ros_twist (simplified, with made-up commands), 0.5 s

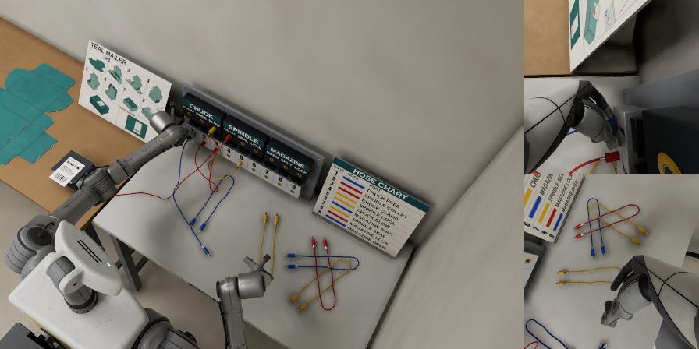R 514 -220 130, 48 69 -55, 18 -68 -71, 11, tips 16 31 122, 18 70 123, 7 47 80, -11 43 71. L 866 301 72, 60 -54 -59, 12 -67 74, 2, tips 17 -36 122, 19 -60 123, 7 -48 68, -11 -46 60. Base. Camera -95 -479 1715, 50 22 -84, 52 -85 8

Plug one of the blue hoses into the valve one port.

right_twist: {linear: {x: -0.001, y: 0.000, z: 0.001}, angular: {x: 0.00, y: 0.00, z: 0.00}}
right_gripper: {position: 0.011}
right_thumb: {thumb_x: 0.000, thumb_y: 0.000, thumb_z: 0.000}
right_index: {index_x: 0.000, index_y: 0.000, index_z: 0.000}
right_middle: {middle_x: 0.000, middle_y: 0.000, middle_z: 0.000}
right_ring: {ring_x: 0.000, ring_y: 0.000, ring_z: 0.000}
left_twist: {linear: {x: -0.002, y: 0.001, z: 0.000}, angular: {x: 0.00, y: 0.00, z: 0.00}}
left_gripper: {position: 0.014}
left_thumb: {thumb_x: -0.003, thumb_y: 0.016, thumb_z: 0.000}
left_index: {index_x: -0.002, index_y: -0.021, index_z: 0.000}
left_middle: {middle_x: 0.000, middle_y: 0.002, middle_z: 0.009}
left_ring: {ring_x: 0.001, ring_y: 0.002, ring_z: 0.009}
cmd_vel: {linear: {x: 0.000, y: 0.000}, angular: {z: 0.000}}
